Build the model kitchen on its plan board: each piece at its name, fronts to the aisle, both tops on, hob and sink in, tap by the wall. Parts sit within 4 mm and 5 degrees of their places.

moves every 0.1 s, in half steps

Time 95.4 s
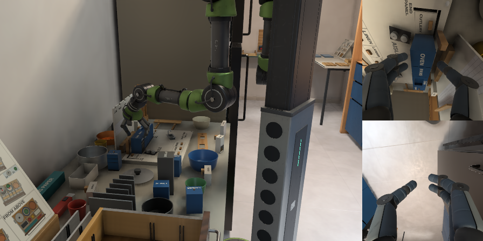C519 R644625710500600500402500518023t500479646i512520647m488520647e603573631 L448633595507595530401502516060t500539645i512462647m488462647e535574530

L492466483492438481500
L487486478489422478500
L485496478487414476500
L485500476487410476500
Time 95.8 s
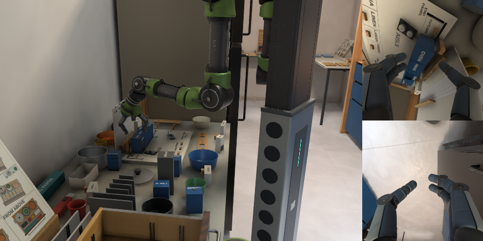C519 R644625710500600500402500518023t500479646i512520647m488520647e603573631 L447629592507596528403513479065t500542645i512460647m488460647e531574532

L485502476487408478500
L485502476487408478500
L485502476486410480500
L485502476486410480500
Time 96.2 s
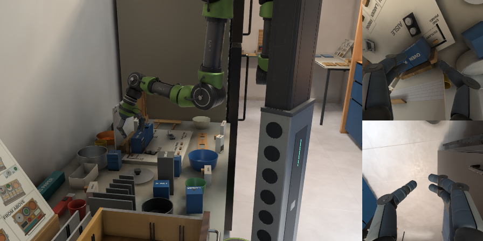C519 R644625710500600500402500518023t500479646i512520647m488520647e603573631 L444630589506597525427521435065t500542645i512460647m488460646e524574537

L485500476488408480500
L485502476488408480500
L487502476492408485500
L487502474497410492500
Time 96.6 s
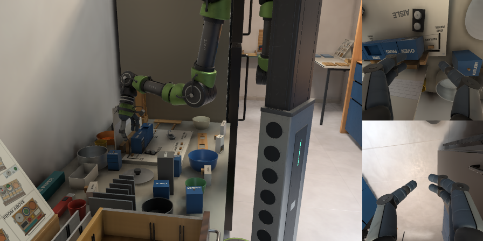C519 R644625710500600500402500518023t500479646i512520647m488520647e603573631 L442630585504597522470522407065t500542645i512460647m488460646e517573542

L489502474504412501500
L491502475513414508500
L491502475519414512500
L491502475523414513500
